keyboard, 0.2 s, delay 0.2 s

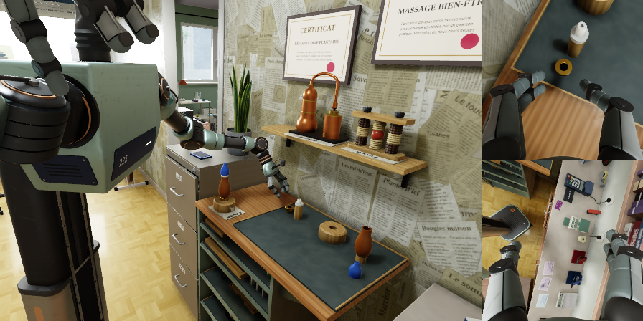R -132 0 252, 43 90 8, 75 -30 -59, 126, tips 0 -75 146, 12 74 147, -12 74 147. L 203 541 1164, 47 83 -31, -55 0 -83, 53, tips 0 35 146, 12 -35 147, -12 -35 147. Base. Camera 1497, 1 32 95, 100 -4 0

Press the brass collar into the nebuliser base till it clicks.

L> d12 f21 s9 i1 j2
